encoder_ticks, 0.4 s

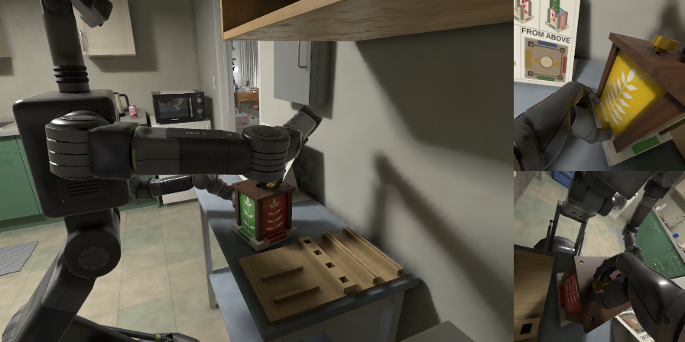R joints 84 17 -81 61 117 -102 -102, 466 -63 191, 0 0 -100, -88 48 0, 22, tips 15 27 124, 23 66 125, 6 64 125, -10 40 66, -21 40 59. L joints 5 21 -26 109 28 -43 56, 449 51 37, 13 -76 -64, -99 -17 -1, 38, tips 17 -10 124, 16 -83 126, 6 -44 73, -10 -40 65, -21 -39 58. Torso joints 331. Base. Camera 94 -794 540, 38 86 -35, 91 -42 -2
3001,2238,1128,2745,3377,882,882,22,15,27,124,23,66,125,6,64,125,-10,40,66,-21,40,59,2107,2290,1757,3283,2365,1559,2682,38,17,-10,124,16,-83,126,6,-44,73,-10,-40,65,-21,-39,58,331,0,0,2048

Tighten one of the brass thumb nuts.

2993,2436,1114,3036,3311,1265,1464,3,16,44,120,22,57,123,6,57,122,-10,40,61,-20,40,56,2106,2289,1757,3282,2362,1556,2683,40,15,-9,124,15,-84,126,6,-44,72,-10,-40,65,-21,-40,58,330,0,0,2048
